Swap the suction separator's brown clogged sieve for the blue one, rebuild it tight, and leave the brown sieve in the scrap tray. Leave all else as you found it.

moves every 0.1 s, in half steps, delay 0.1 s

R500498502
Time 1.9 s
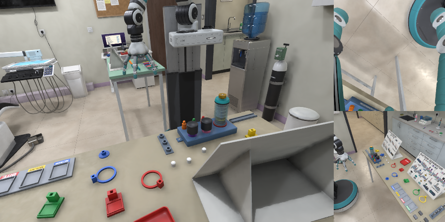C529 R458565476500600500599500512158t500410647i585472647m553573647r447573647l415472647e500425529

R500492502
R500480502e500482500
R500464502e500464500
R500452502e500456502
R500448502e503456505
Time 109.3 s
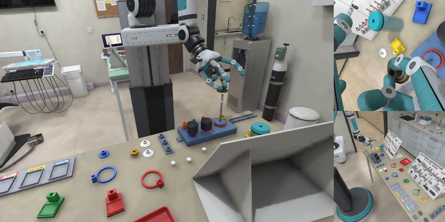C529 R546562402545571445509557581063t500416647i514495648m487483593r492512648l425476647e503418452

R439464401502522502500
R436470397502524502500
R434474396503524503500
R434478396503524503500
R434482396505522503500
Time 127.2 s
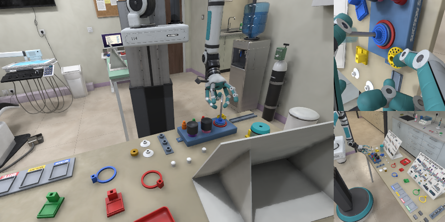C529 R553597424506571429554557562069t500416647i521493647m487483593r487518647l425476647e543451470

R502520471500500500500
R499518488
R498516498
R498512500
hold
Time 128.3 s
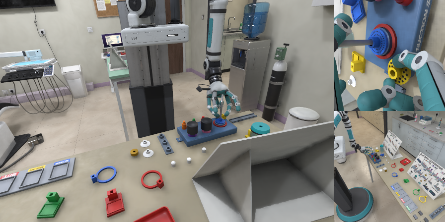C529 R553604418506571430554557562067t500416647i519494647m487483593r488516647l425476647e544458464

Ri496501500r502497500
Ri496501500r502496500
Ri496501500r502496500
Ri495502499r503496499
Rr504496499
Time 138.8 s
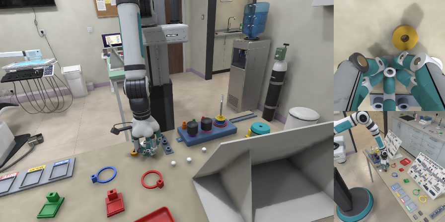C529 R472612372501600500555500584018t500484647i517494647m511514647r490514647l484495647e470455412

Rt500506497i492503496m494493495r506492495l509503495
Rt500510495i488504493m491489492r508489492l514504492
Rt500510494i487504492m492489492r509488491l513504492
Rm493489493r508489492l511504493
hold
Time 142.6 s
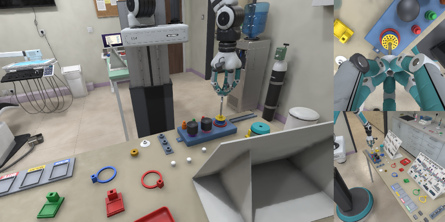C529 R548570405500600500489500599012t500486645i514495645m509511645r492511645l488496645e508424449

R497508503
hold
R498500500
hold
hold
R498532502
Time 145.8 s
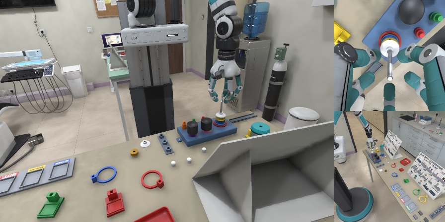C529 R548575405500600500488500599050t500466646i531490646m519526646r481526647l469490646e510427447

R459474493502508500500r499501500
R427498483500516500500
R398516475500524500500
R384530475500528500500
R383536473498528500500
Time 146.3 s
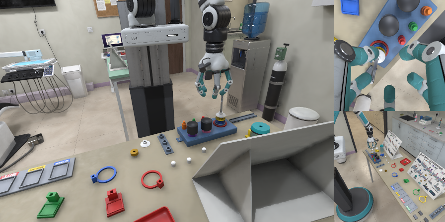C529 R533570402501600501500499600056t500464647i534489646m521529646r479529647l466489646e501421446

R384540475498530502500
R384542475500530502500
R386544474500530500500
R384546475498532500500
R386548474498532502500
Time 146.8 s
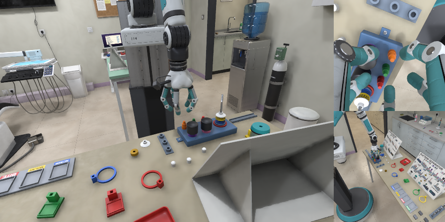C529 R502582394501600501528499596056t500464647i534489646m521529646r479529647l466489646e487426434

R388550474498530502500
R394554474498530500500
R401556479500528500500
R429554485500518502500
R461548492498508502500
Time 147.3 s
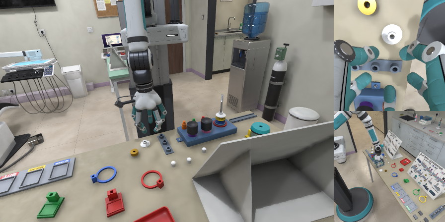C529 R472596388501600500555499584056t500464647i534489646m521529646r479529647l466489646e469438421

R487530499
R496510501498502500500
hold
hold
R500506502t500501500i499500500r501499500l501500500
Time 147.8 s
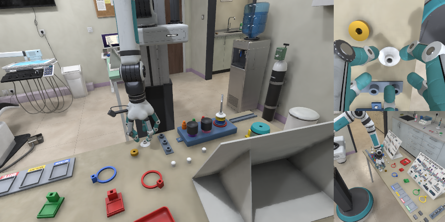C529 R467604386500600500558500581056t500464647i534489646m521529646r479529647l466489646e466444417

R500516502t500505500i496501500m497497500r503496500l504501500
R500524502t500508500i493502500m495494500r505493500l507502500
R500526500t500510500i491503500m494492500r506491500l509503500
R498524502t500511500i489504500m493491500r507491500l511504500
R498520502t500511500i489504500m493490500r507490500l511504500
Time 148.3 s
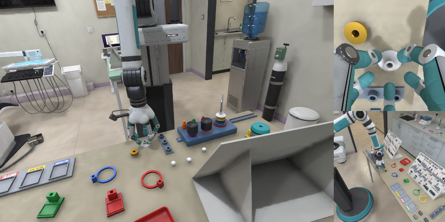C529 R467609386500600500558500581042t500472647i528491647m517524647r483523647l472491647e467448415

R498514502t500509500i489504500m493490500r504495500l511504500
R498508502i495502500m497495500r504495500l505502500
Ri497501499r502498499l503501499
Rt500505498i495501497m497495497r505493497l506502497
Rt500508496i489503494m493491494r507489494l511503494
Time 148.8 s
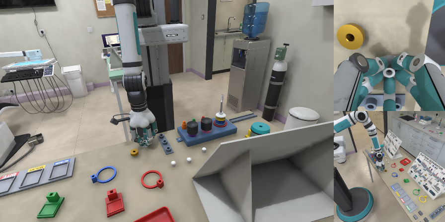C529 R467612386500600500558500581018t500484647i516495647m510514647r490514647l484495647e467451414

R500500500t500511494i485504492m490487491r509486491l515504492
Rm492490493l513504493
Ri488505493m493491494r508489492
R498500502m494491494
hold
hold
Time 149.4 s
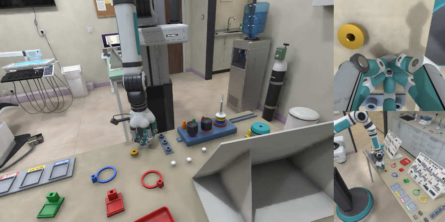C529 R467612386500600500558500581011t500485646i513495645m507510645r492511646l487496645e467451414

R498482502
R503458503500498500500
R520436508500494500500
R544422513500488500500
R569422517500480500500
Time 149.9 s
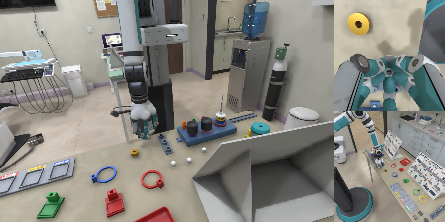C529 R471602387500600500556500583011t500485646i513495645m507510645r492511646l487496645e468444417

R589430523502476500500
R598438527502472500500
R603444528500470500500
R605450528500470500500
R605452528502470500500
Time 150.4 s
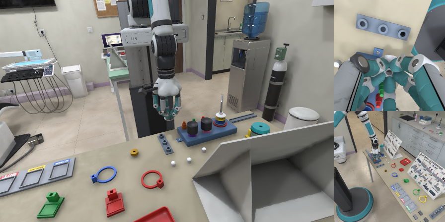C529 R497584393500600499533501594011t500486646i513495645m507510645r492511646l487496645e483429430

R605452528502472498500i488504493m495491494r507489492l512503492
R605454528502472498500
R607456528502472498500
R607456528500472498500
R605460528500474498500
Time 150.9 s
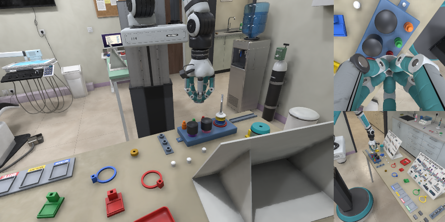C529 R527572400500600500506500600011t500485646i513495645m508510645r492511646l487496645e497422443

R598464525502476498500
R576478520502482500500
R548492514500488500500
R522506507
R505514503
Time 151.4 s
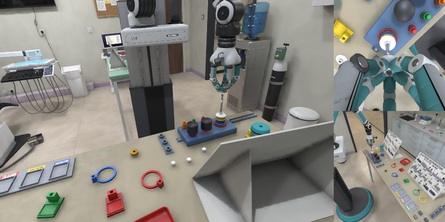C529 R548566405499600500489500599011t500485646i513495645m508510645r492511645l487496645e506421450

R497512503502500498500
hold
hold
Rt500511494m495491495r506488493l513502493
hold
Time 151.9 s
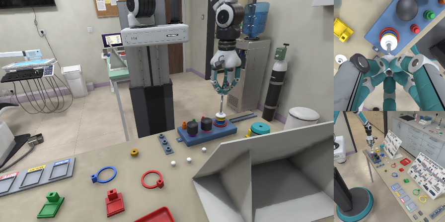C529 R548569405500600501489499599011t500485646i513495645m508510645r492511645l487496645e507423449

R498502500
R498506500
R498508500t500507496i492503496m498495497r504492495l508501496
R498508502
R497508503
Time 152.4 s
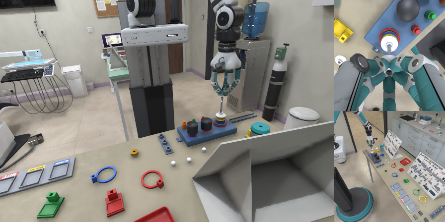C529 R548570405500600501489499599012t500485646i513495645m508511646r492511646l487495645e508424449

R497508503
hold
R498500500
hold
hold
R498528502
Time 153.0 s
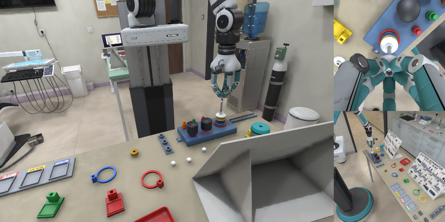C529 R548572405500600501489499599012t500485646i513495646m508511646r492511646l487495645e509425448

R498558502
R498572502
R498568502t500508495i490503494m498494496r505491494l509502495
R497548503t500508496i491503495m498494497r505492495l508502496
R496526501t500509495i489504494m497493496r506491494l509503495
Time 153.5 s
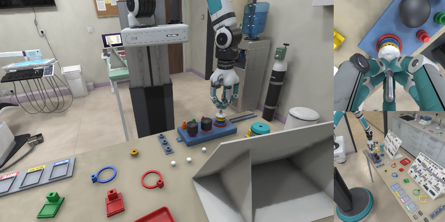C529 R548587405500600501489499599012t500485646i513495646m508511646r492511646l487495645e514435442

Rt500507496i491503495m498494498r505492495l508502496
R497502503m498494497
R498500502
Rt500508496i490504494r505491495l509502495
Rt500507497i492503495m498495497r504493496l507502496
Rt500502499i497501499m499498499r501498499l503501499
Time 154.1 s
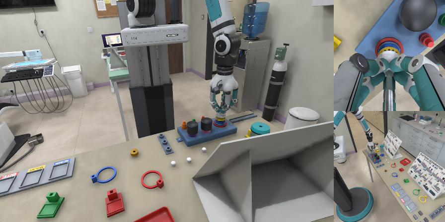C529 R548590405500600501489499599012t500485646i513495645m508511646r492511646l487495645e515437440

Rt500499500i501500500m500501500r500501500l499500500
hold
Rt500499500i501500500m501501500r499501500l499499500
Rl499499500
Rt500497500i503499500m503502500r498502500l497499500
Rt500495500i506498500m504505500r496505500l494498500
Ri507498501r496505500
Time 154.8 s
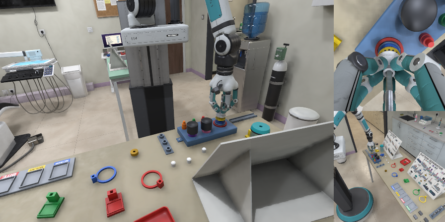C529 R548590405500600501489499599018t500482647i516495646m510513646r490513646l484494646e515437440

Ri504499501m502504501l497499501
R498490500t500498500l498500501
R498460500t500495500i504499501m503504501r497504501l496499501
R497428503t500492500i507498500m505507500r496506500l493498500
R497406503t500490500i510497500m506509500r494508500l490497500
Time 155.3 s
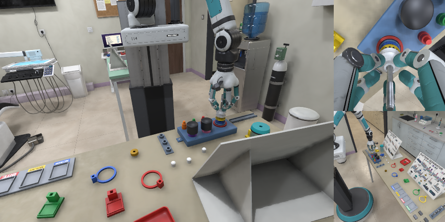C529 R548585405500600500489500599032t500476647i523493647m514519647r486519646l478493647e514435442

R500404502500498500500t500490500i510497500m506509500r494509500l489496500
R516432500500496500500
R537472502500494502500
R567510499500490502500i502499500
R592534498500486500500
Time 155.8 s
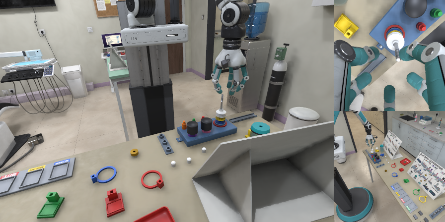C529 R554568405500600500485500599055t500464647i533489647m521529647r479529646l466489647e509424450

R602548500500486500500
R603554502500486498500
R599560503500488498500
R595566502500488498500
R586576499500490498500
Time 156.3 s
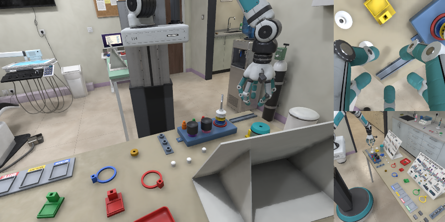C529 R582584404499600500472499596056t500464647i534489647m521529647r479529647l466489647e526443447

R572582500500492498500
R543576501
R516560500
R502532502
hold
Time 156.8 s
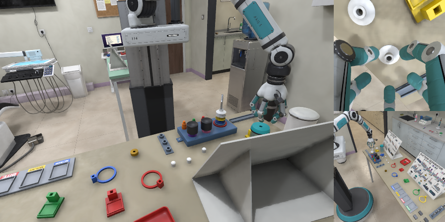C529 R596603404499600501468499595056t500464647i534489647m521529647r479529647l466489647e537467445

hold
hold
R498506500t500502500i498501500m499499500r501499500l502501500
R496516501t500505500i495502500m497496500r503496500l505502500
R497524503t500508500i492503500m495493500r505493500l508503500
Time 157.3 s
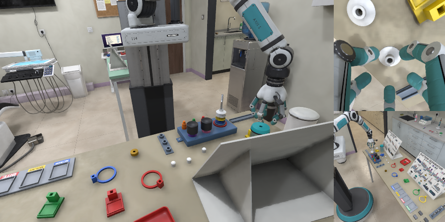C529 R596605404500600500468500595054t500465647i533489647m520528647r479529646l466489647e537468445

R498526502t500510500i490503500m494491500r506491500l510503500
R498524502t500511500i489503500m493490500r507491500l511504500
R498518500t500511500i489504500m493490500r507490500l511504500
R496514501t500506500i494502500m496495500r504494500l506502500
R498508500t500504498i493502497m496494497r504494497l507502497
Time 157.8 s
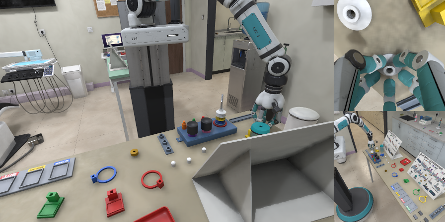C529 R596612404500600501468499595024t500481647i519494647m512516647r488517647l480494647e538474444

Rt500501500i498501500m499498500r501498500l502500500
Rt500503500i497501500m498497500r502497500l504501500
Rt500503499i496501498m497497498r502497498l504501498
R497500503t500508496i489504494m493491494r507491494l511504494
Rt500510494i485505491m491487491r509488491l515505491
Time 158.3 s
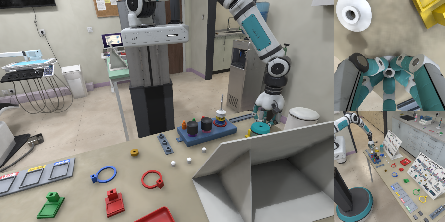C529 R596612404500600500468500595014t500485646i514495646m509512646r491512646l486495646e538475444

Rm492489493r508489493l513504493
Rt500509496i487504493
hold
hold
Rm493490493
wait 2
R497480503
R495458503
R482426502
R462406502500504500500
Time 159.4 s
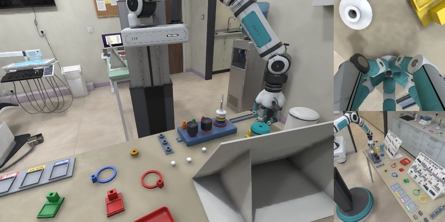C529 R596608404500600500468500595011t500486646i513495645m507511645r492511645l487496645e537471445

R439402501500506500500
R422408501500508500500
R414414501500510500500
R408420502500512502500
R404426503502512502500
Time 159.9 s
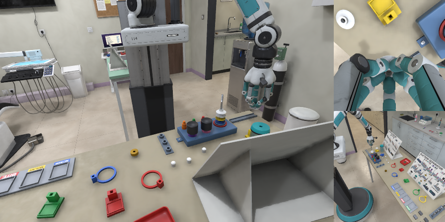C529 R579584404501600500474501596011t500486646i513495645m507511645r492511645l487496645e526443446

R402430503502512502500t500509494i488505493r508489492l512503493
R402436503500514502500
R408446502500514502500
R431472501500510502500
R455498502500506502500
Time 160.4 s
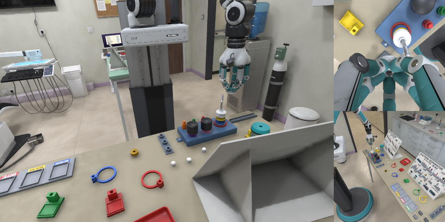C529 R554566405501600500486500599011t500486645i513496645m507511645r492511645l487496645e509423451

R480514500500504502500t500509495m494490494
R494518501
R497512503
hold
hold
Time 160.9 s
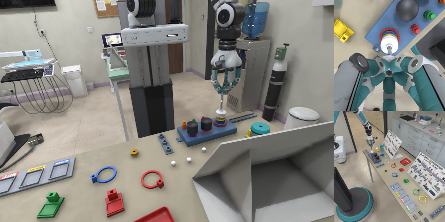C529 R548569405500600500489500599011t500486645i513496645m507511645r492511645l487496645e507423449

hold
hold
R498502500
R498506500
R498508502
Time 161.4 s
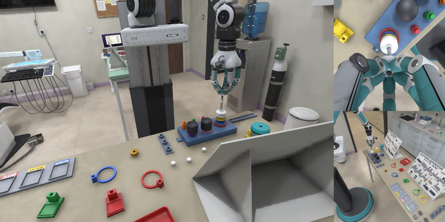C529 R548569405500600500489500599011t500486645i513496645m507511645r492511645l487496645e507423449

R498510502
R498510502
R496508501
hold
R498500502
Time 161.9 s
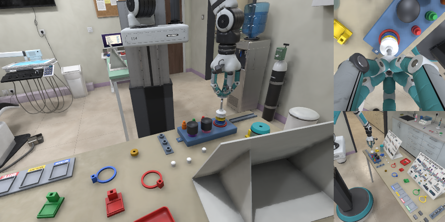C529 R548572405500600500489500599011t500486645i513496645m507511645r492511645l487496645e509425448

R498498502
hold
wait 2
R497522503m495489494r508488492
R498548502
R498558500
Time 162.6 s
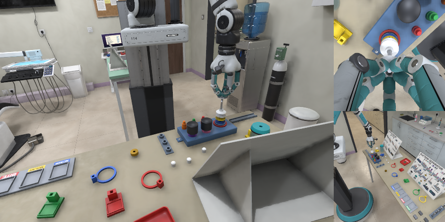C529 R548574405500600500489500599011t500486645i513496645m507511645r492511645l487496645e509426447

R498552500
R497536503
R498520502
R498506502
hold
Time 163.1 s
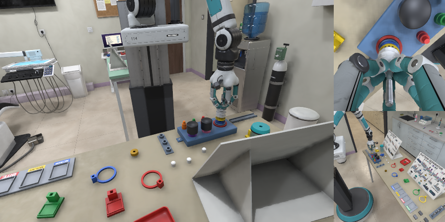C529 R548586405500600500489500599011t500486645i513495645m508510646r492511645l487496645e514434442

hold
hold
Rt500505497i494503496m497495496r504494496l506502497
R496498501500498500500t500499500i499500500m500499500r500499500l501500500
Ri501500500m500501500r500501500l499500500
R498498502m500501500r500501500
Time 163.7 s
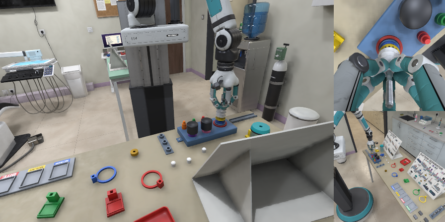C529 R548586405500600500488500599013t500485645i513495646m508511646r491511646l486495645e514434442

Rt500500499i501500499m501501499r500501499l499500499
Rt500499500m501501500r499501500
Rt500496500i504499500m503503500r497503500l496498500
Rt500496500
Rt500497500i504499500m503504500r498503500
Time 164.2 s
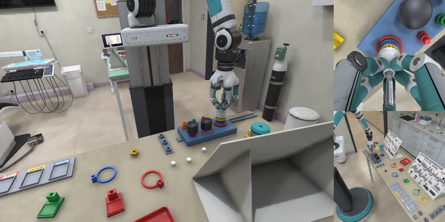C529 R548586405500600500488500599018t500483645i516495645m510513646r490514646l484495645e514434442

R496494501t500498501i503499501m502503501l498499501
R496474501t500495501i506498501m504505501r497505501l495499501
R498448502t500491501i508497501m505507501r495507501l492498501
R498422502t500489500i510497500m506509500r494509500l489497500
R500414502t500489500i511497500m507510500r493510500l488496500
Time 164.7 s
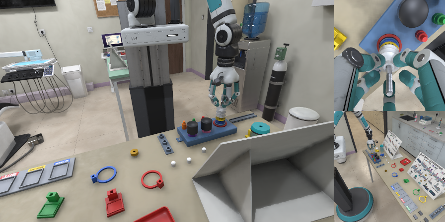C529 R548581405500600500488500599032t500475646i523492646m514519646r486519646l478493646e512431444

R517428494500498500500
R538456485500496500500
R571498470500494500500
R596534460500492500500
R605556456502492500500
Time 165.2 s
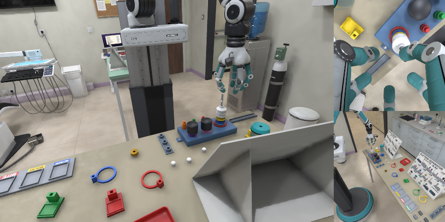C529 R557567401500600500485500599055t500465646i534489646m521529646r479529646l466489646e511426448

R605566458500492500500
R600570459500492498500
R594570463500494498500
R581568468498496498500
R570564472498496498500
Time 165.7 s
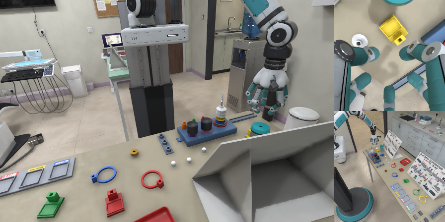C529 R585585389499600501478499598056t500464646i534489646m521529646r479529646l466489646e528455440

R560560474499496496500
R541560483
R523554491
R508532498498500498500
hold
